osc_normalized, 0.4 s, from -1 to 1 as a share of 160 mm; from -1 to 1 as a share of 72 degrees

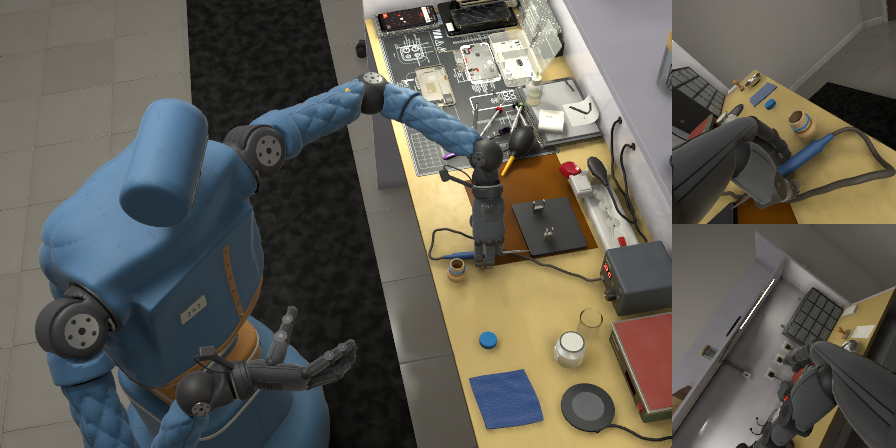R 486 -29 335, -1 100 6, 100 2 -10, 96, tips 17 -13 122, 29 106 124, 6 107 125, -18 107 121. L 516 461 17, 2 -3 -100, -62 78 -3, 30, tips 17 -23 124, 26 -70 125, 6 -70 125, -13 -40 67. Camera 1028 -530 1527, -43 46 -78, 80 60 -9

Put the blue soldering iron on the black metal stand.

[0.000, 0.000, 0.000, 0.000, 0.000, 0.000, -1.00, 0.000, 0.000, 0.000, 0.000, 0.000, 0.000, 0.000, 0.000, 0.000, 0.000, 0.000, 0.000, 0.000, 0.000, 0.000, 0.000, 0.000, 0.000, 0.58, 0.002, -0.030, -0.002, -0.007, 0.032, 0.000, 0.000, 0.037, 0.001, 0.000, 0.000, 0.000]
